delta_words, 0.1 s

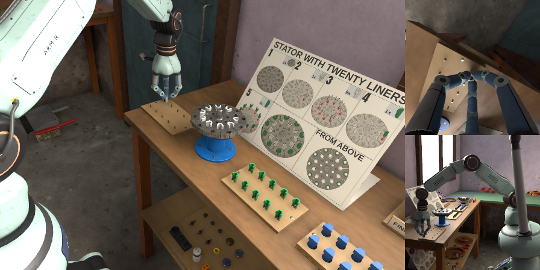R -84 528 923, 0 100 0, 79 -1 61, 8, tips 0 -11 146, 10 6 147, -11 6 146. Base. Camera 568, 4 60 80, 100 -7 0

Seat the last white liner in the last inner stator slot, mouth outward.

R up 9 close 8t500502499i496498497m504498498 B500500500
